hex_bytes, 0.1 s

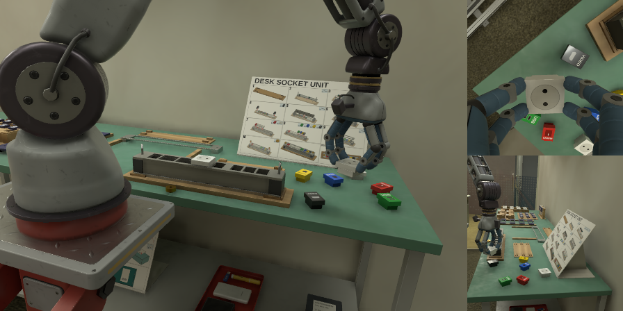R 266 198 624, 1 100 0, -62 0 79, 43, tips 18 -29 146, 18 29 146, -18 29 146, -18 -29 146. Base. Camera 322, 1 30 95, 100 -4 0

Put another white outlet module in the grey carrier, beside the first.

8CD8FF7DC7FD8058E4C79800800800800800800800800800800800800800800800
